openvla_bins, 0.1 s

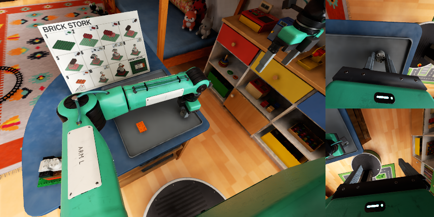R 369 -147 497, -8 56 83, 92 -27 27, 110. L 100 15 699, -8 55 83, 35 80 -49, 31. Base. Camera 607, 8 -56 -83

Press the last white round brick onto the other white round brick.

128 128 128 128 128 128 255 122 125 117 128 128 128 45 128 128 128
